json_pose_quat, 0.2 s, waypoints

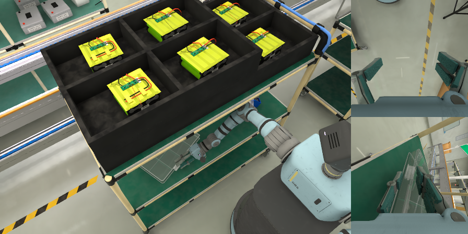R 352 -509 659, 90 -9 -42, 35 -40 85, 33. L 552 212 734, 0 0 -100, 0 100 0, 120. Camera 645 41 2032, -27 -50 -82, -84 54 -6
{"right": {"position": [0.352, -0.509, 0.659], "rotation": [0.329, 0.717, 0.440, 0.429], "gripper": 0.033}, "left": {"position": [0.552, 0.212, 0.734], "rotation": [0.000, 0.000, -1.000, 0.000], "gripper": 0.120}}

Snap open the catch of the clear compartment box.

{"right": {"position": [0.351, -0.508, 0.658], "rotation": [0.386, 0.683, 0.458, 0.418]}}
